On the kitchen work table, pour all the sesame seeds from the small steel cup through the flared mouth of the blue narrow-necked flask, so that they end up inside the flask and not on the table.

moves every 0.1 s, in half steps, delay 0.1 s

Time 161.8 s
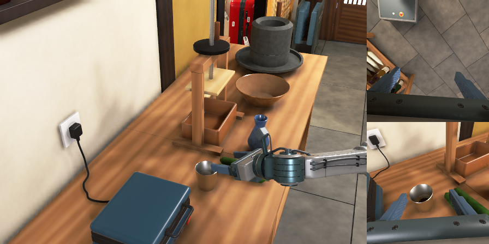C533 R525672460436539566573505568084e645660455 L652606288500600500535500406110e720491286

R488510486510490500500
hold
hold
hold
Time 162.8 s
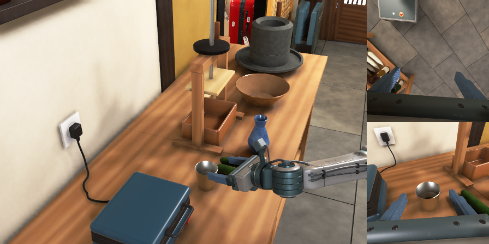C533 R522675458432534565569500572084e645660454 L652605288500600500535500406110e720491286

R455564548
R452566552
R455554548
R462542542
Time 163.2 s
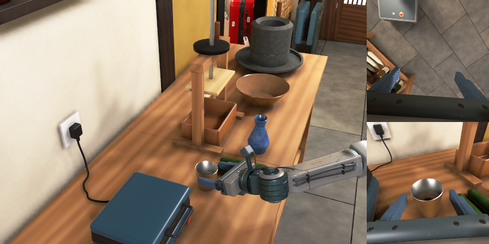C533 R515686465432534565569500572084e638657457 L652605288500600500535500406110e720491286

R472526531
R483514521
R492506511
hold
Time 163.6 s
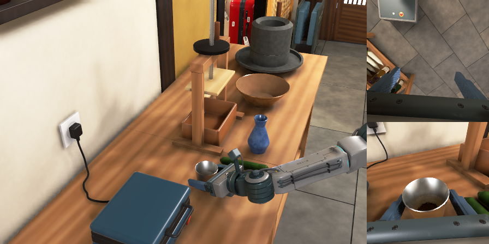C533 R509692471432534565569500572084e632653459 L652605288500600500535500406110e721491286

hold
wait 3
R502494502
hold
hold
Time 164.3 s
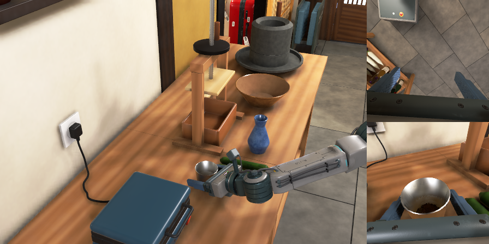C533 R508692471432534565569500572084e631653459 L652605288500600500535500406110e721491286

R502496502502500500500
hold
hold
R502498502500500500460
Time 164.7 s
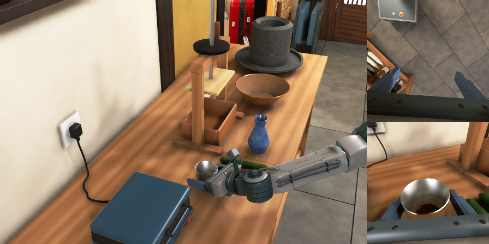C533 R508692471432534565569500572084e631653459 L652605288500600500535500406110e721491286

R502498502500500500460
R502498502498500500460
hold
hold
R502498502500500500460
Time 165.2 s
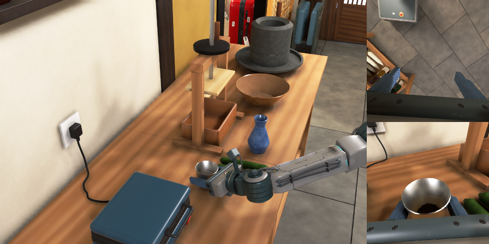C533 R508692471432534565569500572061e631653459 L652605288500600500535500406110e721491286

R502498502500500500490
R502492502500500500490
R502484502500500500490
R507464505
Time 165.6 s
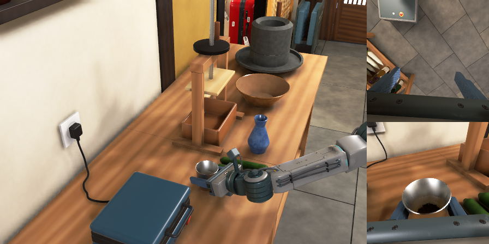C533 R508692471432534565569500572061e631653459 L652605288500600500535500406110e721491286

R518440513
R534420525
R550408537498502502500
R562414547493506505500
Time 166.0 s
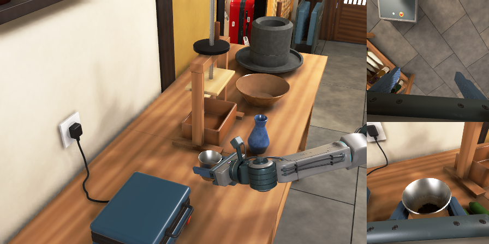C533 R512682474432535565569500572061e635656463 L652606288500600500535500406110e721491286

R569424550484508513500
R567438550477508518500
R562450549473508522500
R558460547471508523500
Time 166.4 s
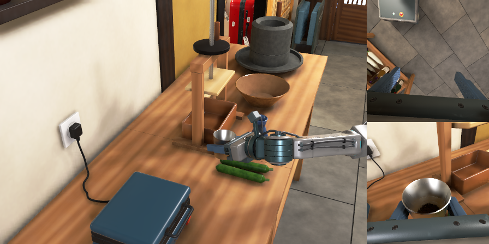C533 R523669482432536564571512569061e645661473 L652605288500600500535500406110e721491286

R554468544470508525500
R551472540468506525500
R549476541468506527500
R547480541468504527500
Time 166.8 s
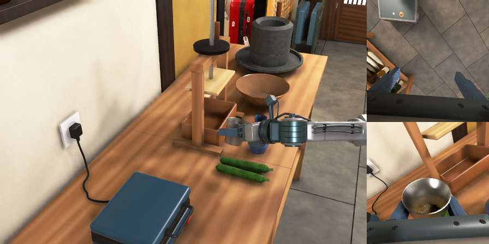C533 R532664490429538559570535562061e653662487 L652605288500600500535500406110e720491286

R545484539468504527500
R540488538470502525500
R538492534473502522500
R529494530478502518500
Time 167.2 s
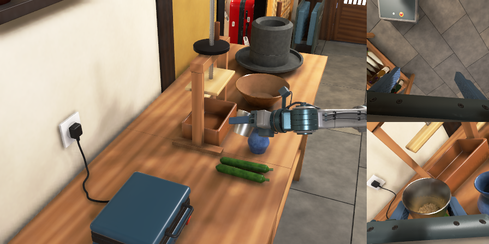C533 R539662497424537554564557551061e660660502 L652605288500600500535500406110e720491286

R522496521486500512500
R512498512491500507500
R507498505
hold
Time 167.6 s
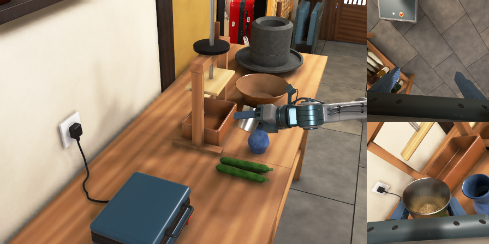C533 R542661500422537551560565546061e665657512 L652605288500600500535500406110e720491286

hold
hold
hold
R502496502497500505500
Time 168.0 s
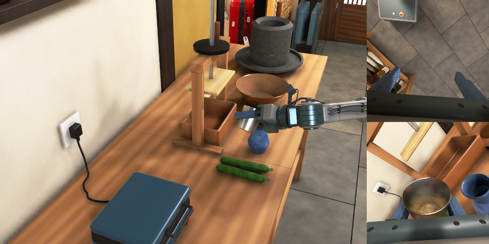C533 R542661500422537550560566545061e665656512 L652605288500600500535500406110e720491286

R503496504489500510500
R505498505480500517500
R507498507473500522500
R511498508470500527500
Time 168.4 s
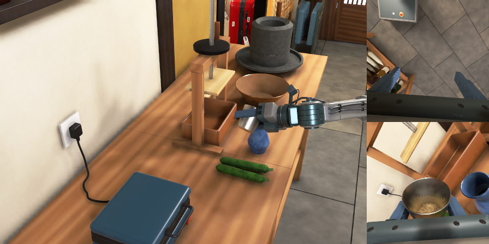C533 R542661501420535548556573540061e666656514 L652605288500600500535500406110e720491286

R512496512466500530500
R512496512466500530500
R512494512466500530500
R512492510466500530500
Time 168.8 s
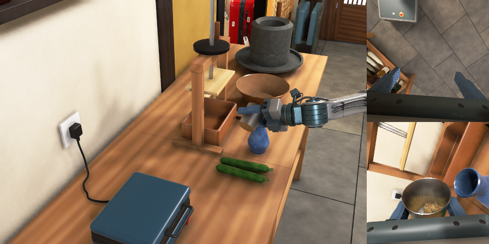C533 R544661503414530541542588524061e671652521 L652605288500600500535500406110e720491286

R512490510466500530500
R509488509468500529500
R509488509470500527500
R507486507474500524500
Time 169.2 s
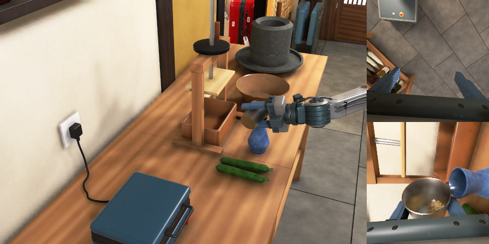C533 R546660504409523536526596505061e674648528 L652605288500600500535500406110e720491286

R507488507475500520500
R507488505478500518500
R507490505480500517500
R507490505484500515500
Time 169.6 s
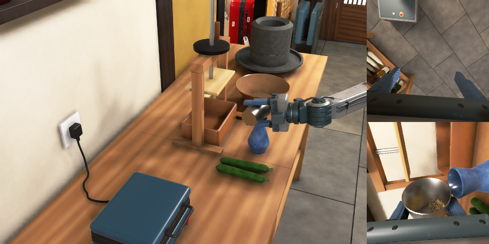C533 R546658505407517533514598490061e676646531 L652605288500600500535500406110e720491286

R505490505486500512500
R505492503487500510500
R505492503489500510500
R505494503489500510500
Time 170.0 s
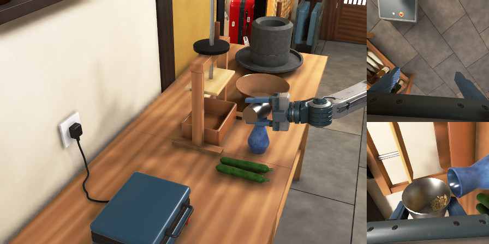C533 R547657506406513532507598482061e677645533 L652605288500600500535500406110e720491286

R505494503491500509500
R505494503491500507500
R505492503493500507500
R504492501493500507500
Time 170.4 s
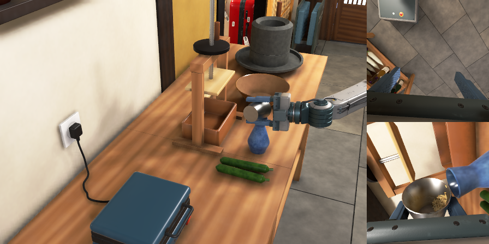C533 R547657507405510531502597476061e678644533 L652605288500600500535500406110e720491286

R504492501491500507500
R504494501491500507500
R503494504491500507500
R505494503493500507500
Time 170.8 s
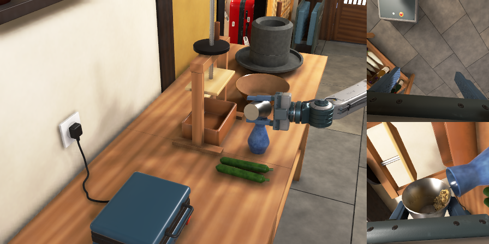C533 R548656507405508531498596471061e679644534 L652605288500600500535500406110e720491286

R505494503493500507500
R505494503493500507500
R505494503491500507500
R505494503491500507500
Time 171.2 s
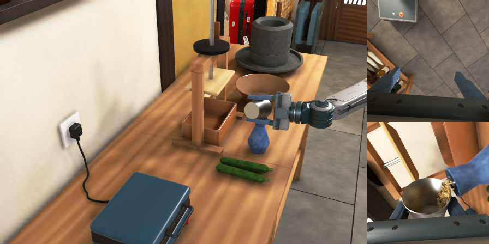C533 R548655508405505530494594467061e679643535 L652605288500600500535500406110e720491286

R504494501491500507500
R504494501493500507500
R505494503493500507500
R505496503493500507500
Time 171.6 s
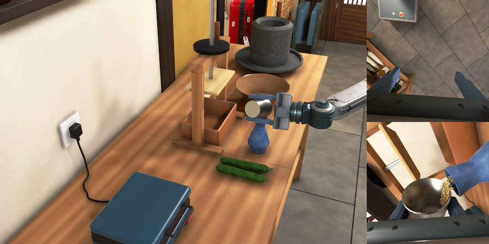C533 R548655508405503530491592462061e680643535 L652605288500600500535500406110e720491286

R505494503491500507500
R505494503491500507500
R505494503491500507500
R505494505491500507500
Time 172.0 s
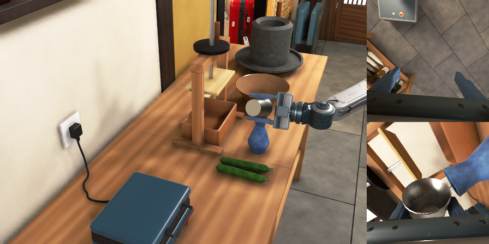C533 R549655508405500530487589457061e680643535 L652605288500600500535500406110e720491286

R505494505491500507500
R507494505489500510500
R507494505489500510500
R507496503489500508500
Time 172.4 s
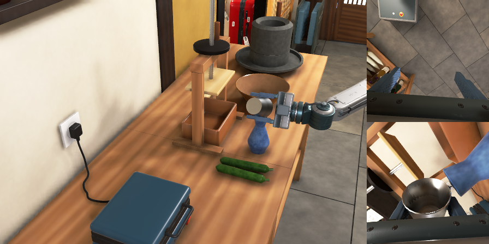C533 R549654509405497530483586452061e681643536 L652605288500600500535500406110e720491286

R505496503493500507500
hold
hold
hold
